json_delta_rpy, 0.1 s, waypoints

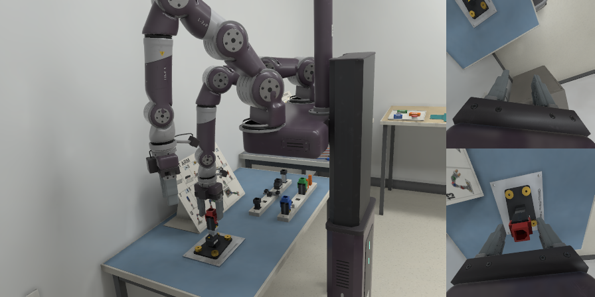R 334 86 144, 0 -1 -100, -100 0 0, 66. L 235 413 372, 0 -1 -100, -78 62 -1, 48. Base. Camera -364 1106 762, 50 -82 -29, -86 -50 -8

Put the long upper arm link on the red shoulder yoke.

{"right": {"position": {"x": -7.5, "y": -27.4, "z": 16.1}, "rotation": {"roll": -0.1, "pitch": 0.1, "yaw": 0.0}}, "left": {"position": {"x": -0.7, "y": -0.2, "z": 0.4}}, "base": {"forward": 1.0, "left": 0.5, "turn_left": 0.0}}
